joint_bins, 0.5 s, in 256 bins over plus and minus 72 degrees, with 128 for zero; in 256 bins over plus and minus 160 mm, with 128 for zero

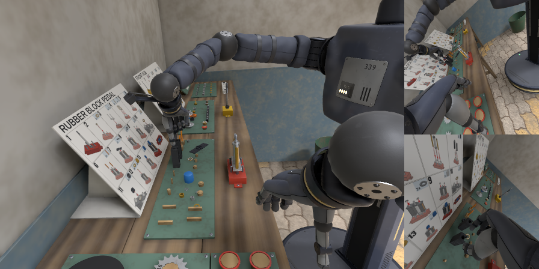R joints 100 15 -114 62 91 -109 150, 607 -210 113, 0 0 -100, -32 -95 0, 20, tips 15 23 124, 15 71 125, 6 44 75, -10 40 66, -22 39 59. L joints 52 48 -29 92 99 -102 -59, 496 265 140, 1 0 -100, 11 99 0, 96, tips 15 12 123, 21 -106 124, 4 -106 125, -13 -107 122, -28 -104 102. Torso joints 642. Base. Camera 708 494 447, -24 -87 -42, -95 30 -7

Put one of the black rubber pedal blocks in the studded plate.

126 127 128 125 128 128 128 51 128 128 128 128 128 128 128 128 128 128 128 128 128 128 128 128 128 128 128 128 128 128 255 128 128 128 128 128 128 128 128 128 128 128 128 128 128 128 128 128 128 128
